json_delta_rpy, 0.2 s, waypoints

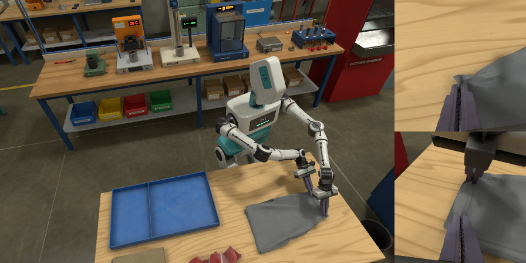R 587 80 25, 74 -9 -67, -12 -99 1, 4. L 712 47 25, 42 -11 -90, -25 -97 0, 5. Base. Camera 975 -870 1386, -64 31 -70, 47 88 -4

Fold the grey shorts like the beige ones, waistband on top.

{"right": {"position": {"x": 0.0, "y": -2.0, "z": 11.0}, "rotation": {"roll": 0.1, "pitch": 0.2, "yaw": 0.0}, "grip": 0.00}, "left": {"position": {"x": 0.0, "y": -2.0, "z": 11.0}, "rotation": {"roll": -0.1, "pitch": 0.1, "yaw": 0.1}, "grip": 0.02}, "base": {"forward": 0.0, "left": -0.1, "turn_left": 0.0}}
